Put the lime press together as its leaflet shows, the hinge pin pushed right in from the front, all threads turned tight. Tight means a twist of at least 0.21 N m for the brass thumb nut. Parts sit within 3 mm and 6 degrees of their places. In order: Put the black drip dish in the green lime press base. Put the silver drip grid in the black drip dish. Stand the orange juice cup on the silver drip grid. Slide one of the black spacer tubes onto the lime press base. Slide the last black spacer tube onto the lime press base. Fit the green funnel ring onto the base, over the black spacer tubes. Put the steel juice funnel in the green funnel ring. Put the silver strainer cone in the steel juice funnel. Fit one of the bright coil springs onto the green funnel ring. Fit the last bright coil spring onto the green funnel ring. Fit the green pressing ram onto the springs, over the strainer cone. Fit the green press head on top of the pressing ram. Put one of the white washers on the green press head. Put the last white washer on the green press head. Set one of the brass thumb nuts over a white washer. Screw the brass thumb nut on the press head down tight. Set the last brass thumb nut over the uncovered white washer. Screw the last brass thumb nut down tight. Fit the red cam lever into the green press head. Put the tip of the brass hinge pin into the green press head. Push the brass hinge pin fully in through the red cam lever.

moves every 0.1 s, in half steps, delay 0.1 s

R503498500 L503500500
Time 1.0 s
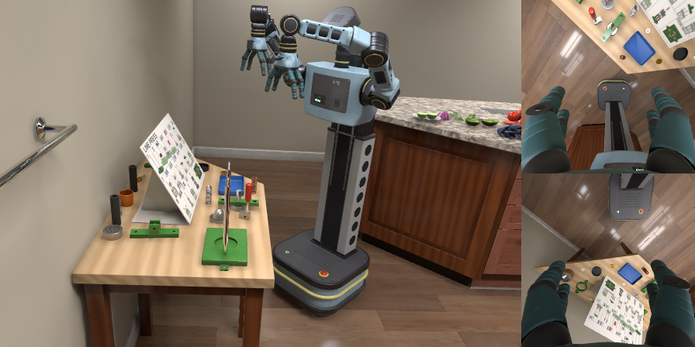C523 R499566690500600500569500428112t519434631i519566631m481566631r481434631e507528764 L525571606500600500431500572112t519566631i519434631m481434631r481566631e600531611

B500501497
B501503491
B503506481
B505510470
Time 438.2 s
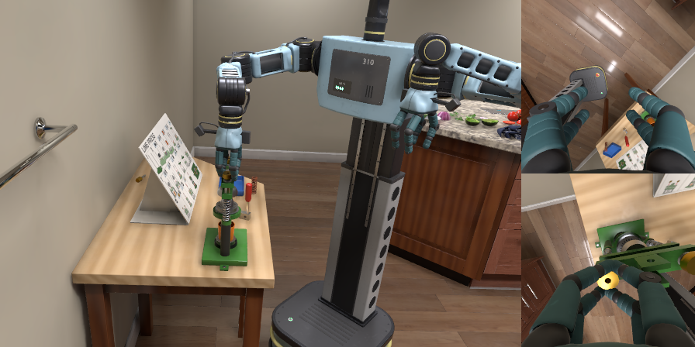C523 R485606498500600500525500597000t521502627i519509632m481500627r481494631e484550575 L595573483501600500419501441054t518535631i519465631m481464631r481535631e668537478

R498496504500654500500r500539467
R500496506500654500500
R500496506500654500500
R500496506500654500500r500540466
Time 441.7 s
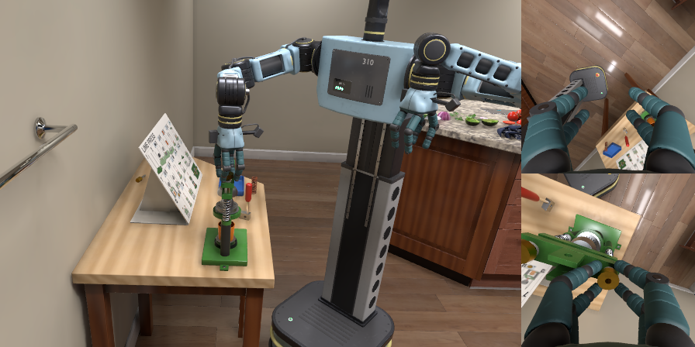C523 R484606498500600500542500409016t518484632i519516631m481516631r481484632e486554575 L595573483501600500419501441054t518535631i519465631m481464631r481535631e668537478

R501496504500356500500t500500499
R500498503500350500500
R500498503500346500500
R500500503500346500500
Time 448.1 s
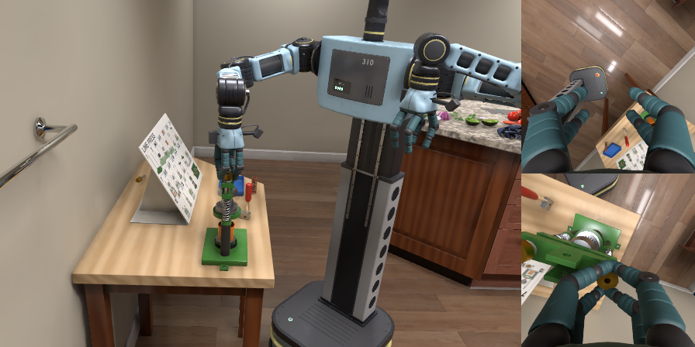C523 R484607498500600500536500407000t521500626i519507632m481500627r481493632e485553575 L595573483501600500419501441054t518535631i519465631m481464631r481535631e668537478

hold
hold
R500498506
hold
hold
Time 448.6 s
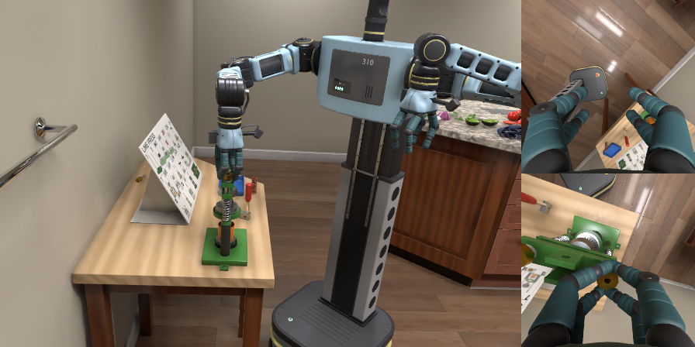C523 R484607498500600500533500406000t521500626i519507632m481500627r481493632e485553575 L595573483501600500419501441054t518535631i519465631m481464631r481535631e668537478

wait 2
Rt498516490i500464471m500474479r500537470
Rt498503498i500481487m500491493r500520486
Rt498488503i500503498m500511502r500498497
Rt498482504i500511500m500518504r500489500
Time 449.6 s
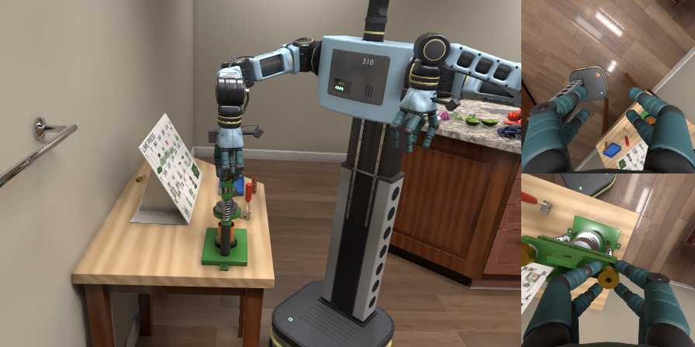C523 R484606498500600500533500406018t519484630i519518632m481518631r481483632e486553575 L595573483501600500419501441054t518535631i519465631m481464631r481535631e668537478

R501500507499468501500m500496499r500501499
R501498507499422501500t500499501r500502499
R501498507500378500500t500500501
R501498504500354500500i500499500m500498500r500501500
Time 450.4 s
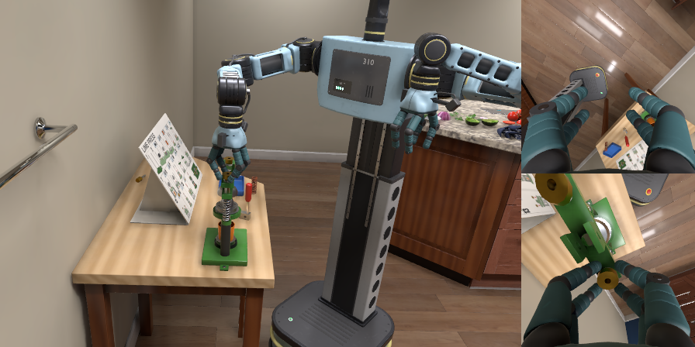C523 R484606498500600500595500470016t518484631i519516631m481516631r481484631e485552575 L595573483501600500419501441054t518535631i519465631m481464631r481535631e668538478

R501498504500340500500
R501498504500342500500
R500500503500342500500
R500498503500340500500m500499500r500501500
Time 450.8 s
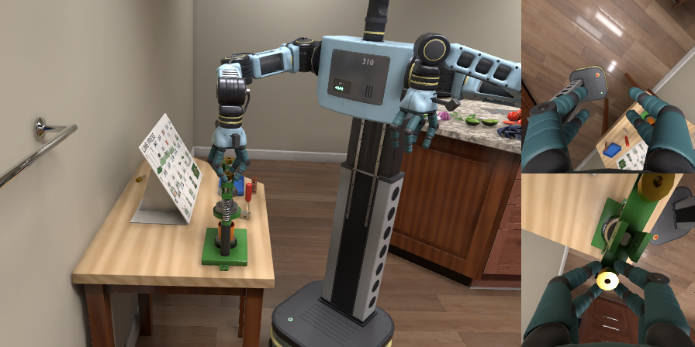C523 R484606498500600500585500552015t518484631i519515631m481516631r481484631e485550575 L595573483501600500419501441054t518535631i519465631m481464631r481535631e668537478

R498500504500340500500t500504500i500496500m500495500r500505500
R498498504500340500500
R501498504500370500500t500504500m500495500r500505500
R501498504500416500500t500504500i500496500m500495500r500501500
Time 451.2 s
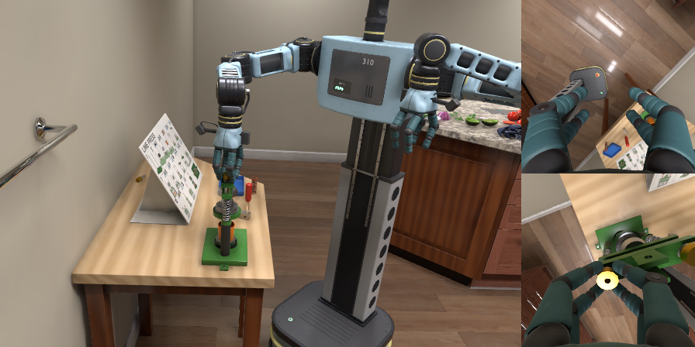C523 R484606498500600500516500599010t518487631i519512631m481513631r481487631e484549575 L595573483501600500419501441054t518535631i519465631m481464631r481535631e668537478

R501500504t500504500m500495500r500500499
Rt500499500i500501500m500495500
Rt500501500i500501500m500497500r500501500
Rt500512495i500483492m500483491r500519492
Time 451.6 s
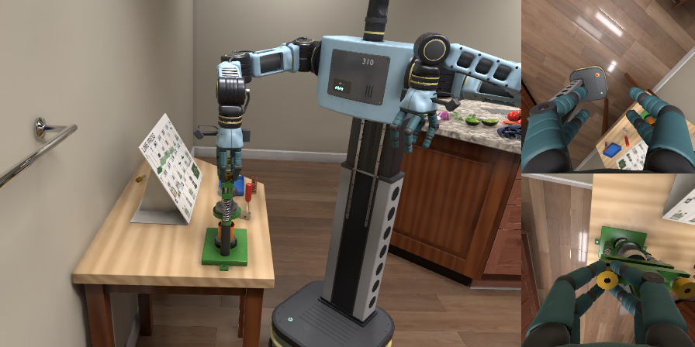C523 R484606498500600500480500598005t518490631i519510631m481508631r481487631e484549575 L595573483501600500419501441054t518535631i519465631m481464631r481535631e668537478

Rt500519490i500473484m500474483r500529484
R500498503500526500500t500515493i500479489m500480488r500521489
R500496503500568500500t499515492i500479487m500479486r500521487
R500496503499606501500t499516491i500475484m500476483r500524484
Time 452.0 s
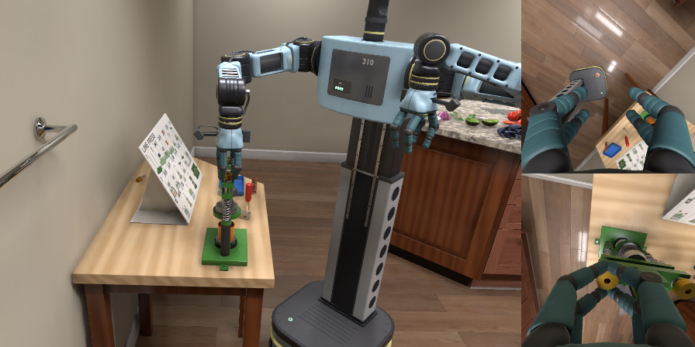C523 R484607498500600500481500598000t520495629i519505628m481502629r481495628e484549575 L595573483501600500419501441054t518535631i519465631m481464631r481535631e668538478

R500496503499628501500
R500496503499636501500t499517489i500473481m500473480r500528481
R500496503499638499500t498519487i500470477m500470476r500531477
R500496503499640499500t498521485i500467473m500467472r500533473
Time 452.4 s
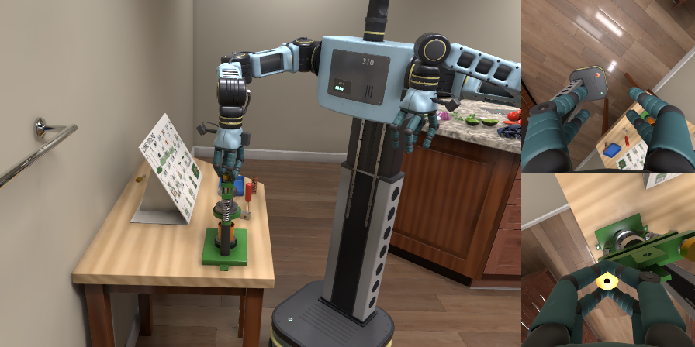C523 R485607498500600500540500591000t520497628i519503628m481501628r481496628e484550575 L595573483501600500419501441054t518535631i519465631m481464631r481535631e668537478

R498496504500640500500t498521486
R498496504500640500500
R498496504500640500500
R498496504500640500500
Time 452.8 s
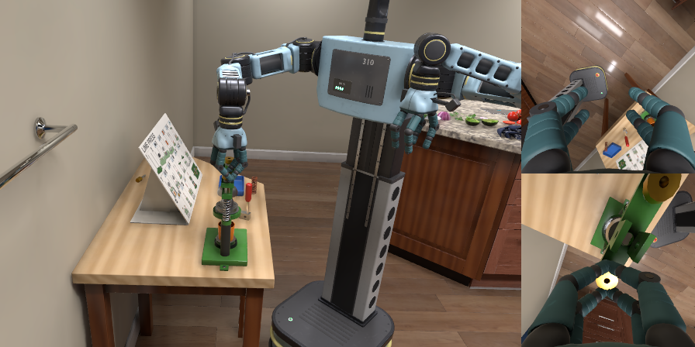C523 R485607498500600500592500540000t521498628i519504629m481501628r481496629e485551575 L595573483501600500419501441054t518535631i519465631m481464631r481535631e668537478

R497496506500640500500
R497496506500640500500i500466472
R498496507500640500500r500534472
R498496507500640500500
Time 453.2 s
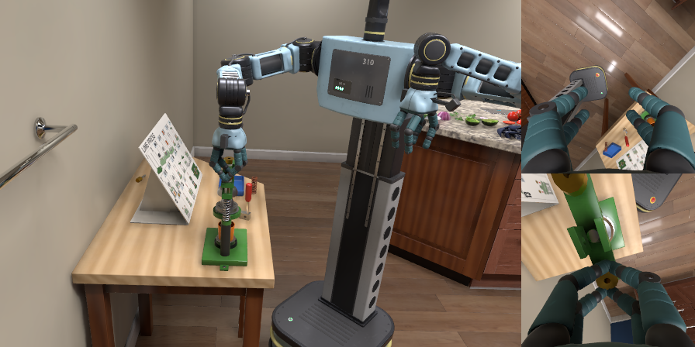C523 R485607498500600500594500466000t521498628i519504629m481501628r481496629e485552575 L595573483501600500419501441054t518535631i519465631m481464631r481535631e668537478

R498496507500640500500
R501496507500614500500
R501496507500574500500i500465471
hold
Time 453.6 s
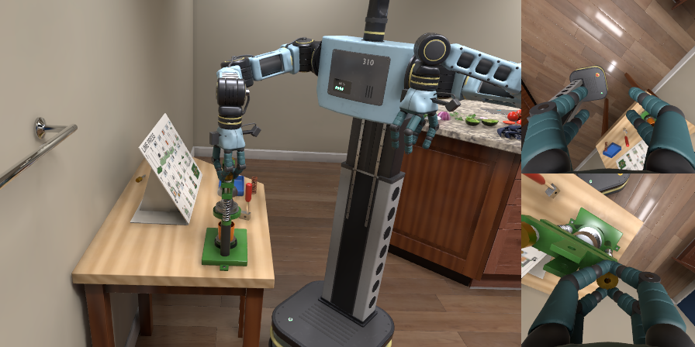C523 R484607498500600500547500412000t521499627i519505629m481501629r481496629e485553575 L595573483501600500419501441054t518535631i519465631m481464631r481535631e668537478

hold
Rm500466471
hold
Rt498520486
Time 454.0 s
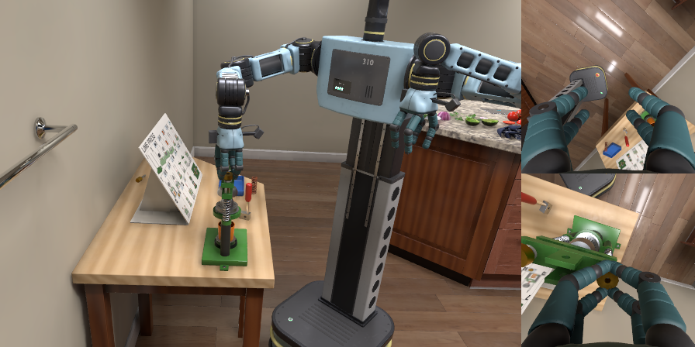C523 R484607498500600500533500406000t521499627i519505630m481502629r481496629e485553575 L595573483501600500419501441054t518535631i519465631m481464631r481535631e668537478

Rt498516489i500468475m500470475r500530477
Rt498504497i500484490m500487490r500514491
Rt498490503i500503500m500507500r500494501
Rt498486504i500510501m500514502r500488502
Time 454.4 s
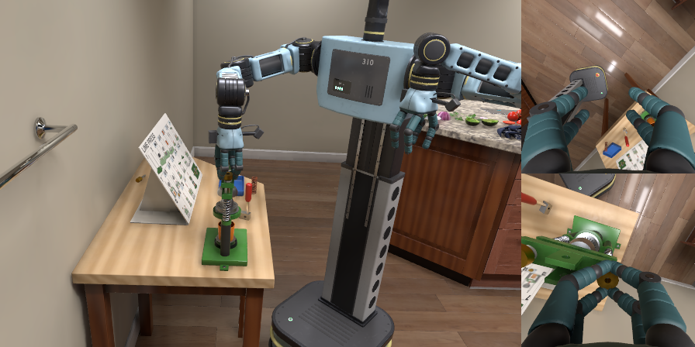C523 R484607498500600500533500405000t521499627i519505629m481502628r481496629e485553575 L595573483501600500419501441054t518535631i519465631m481464631r481535631e668537478

Rt498485504i500512502m500516503r500487503
Rt498488502i500511502m500514502r500488502
Rt499496501i500506501m500510502r500495501
Ri500501500m500502500r500499500
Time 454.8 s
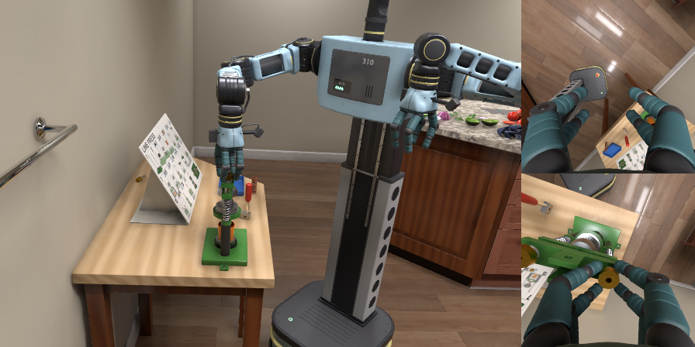C523 R484606498500600500533500406016t518484631i519517631m481518631r481483631e485553575 L595573483501600500419501441054t518535631i519465631m481464631r481535631e668537478

R500502506500470500500i500498500m500497500r500502500
R500500506500424500500
R500500506500380500500
R500500503499354499500t501499500
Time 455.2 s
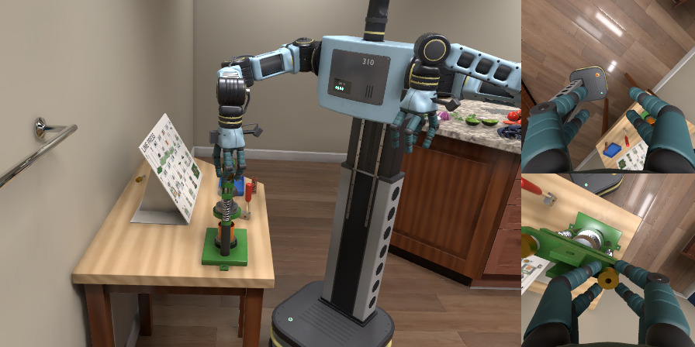C523 R484606498500600501551501414017t518483631i519516631m481517631r481484631e485553575 L595573483501600500419501441054t518535631i519465631m481464631r481535631e668537478

R500498503499344499500t501501500m500499500
R497500503499342499500
R498500504500340500500
R500498503499340501500
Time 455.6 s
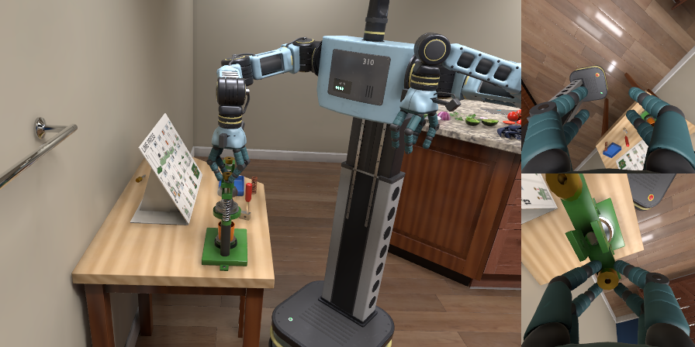C523 R484606498500600500598500480016t519484631i519516631m481516631r481484631e485552575 L595573483501600500419501441054t518535631i519465631m481464631r481535631e668538478

R501498504499340501500
R503498503500342500500
R500498503500342500500
R500498503500342500500t500502500i500499500m500499500r500502500
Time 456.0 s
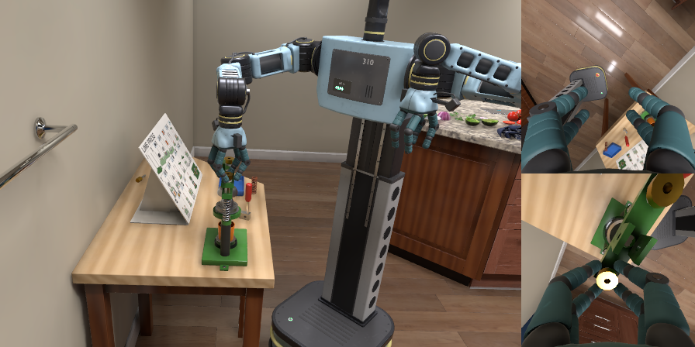C523 R485606498500600500580500561015t519484631i519515631m481516631r481484631e484550576 L595573483501600500419501441054t518535631i519465631m481464631r481535631e668537478

R498500504500340500500t500506500i500495500m500495500r500505500
R498500504500340500500m500495500r500505500
R500498503500370500500t500506500i500495500m500495500r500506500
R501498504500416500500t499506500i500495500m500495500r500503500
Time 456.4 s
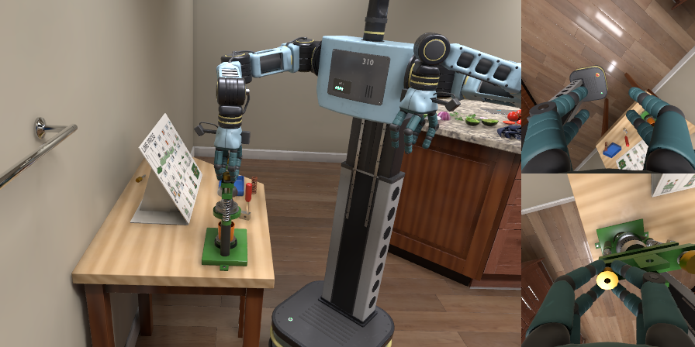C523 R484606498500600500507500600006t519489631i519511631m481512631r481488632e484549575 L595573483501600500419501441054t518535631i519465631m481464631r481535631e668537478

R501498504t499500500i500499500m500495500r500501499
Rt499502499i500497499m500498499r500504498
Rt500514493i500480490m500481490r500522489
Rt500524486i500466478m500468478r500536477
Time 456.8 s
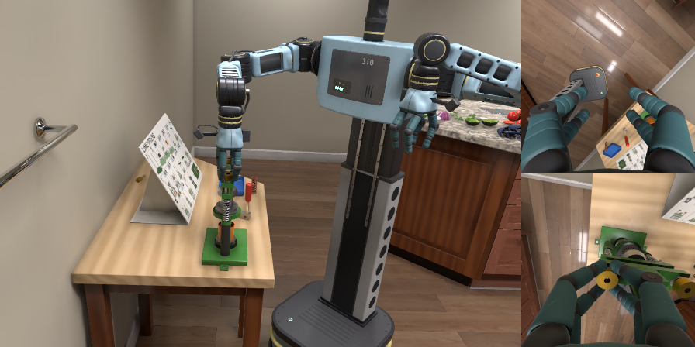C523 R484606498500600500481500598001t519492631i519509631m481508631r481489631e484549575 L595573483501600500419501441054t518535631i519465631m481464631r481535631e668537478

Rt500528481i500462469m500462469r500540469
R500496503497526500500t499524484i500467474m500469475r500531476
R500496503497566500500t498517490i500475483m500476483r500524484
R500496503500604500500
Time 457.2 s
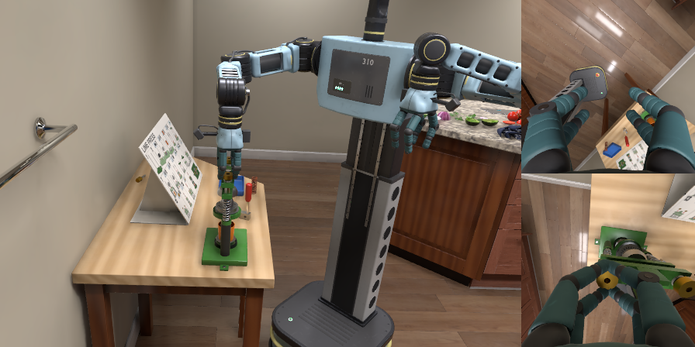C523 R484606498500600500486500599000t521497629i519504629m481503629r481498628e484549575 L595573483501600500419501441054t518535631i519465631m481464631r481535631e668537478

R500496503500628500500
R500496503500636500500t497520487i500470478m500472479r500527480
R500496503500638500500t497522485i500468474m500468475r500529476
R498496504500640500500t498524483i500465471m500465471r500531473
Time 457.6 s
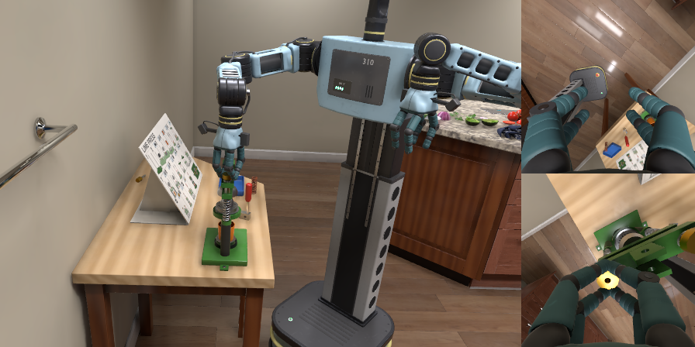C523 R484606498500600500549500587000t521497629i519504629m481505630r481499628e484549575 L595573483501600500419501441054t518535631i519465631m481464631r481535631e668537478

R500496506500640500500t498522485i500468475m500467474r500528477
R500496506500640500500t498520488i500471479m500469478r500525482
R500496506500640500500t498522486i500469477m500467475r500526480
R500496506499642499500t498525483i500466472m500463470r500529476
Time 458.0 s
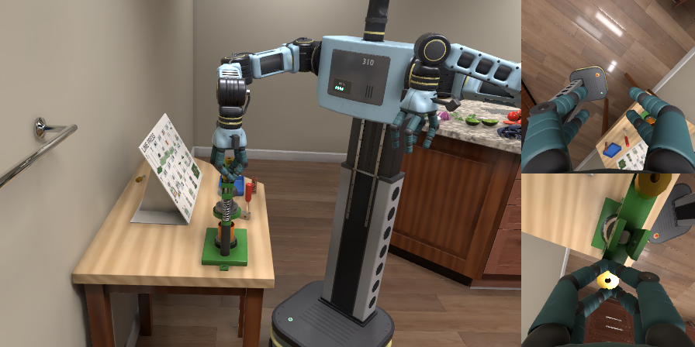C523 R484606498500600500595500531000t521495630i519504630m481507631r481501627e485550575 L595573483501600500419501441054t518535631i519465631m481464631r481535631e668537478

R500496506497642500500t498526482i500465471m500461468r500529475
R500498506500492500500m500460467
Rr500526477
hold
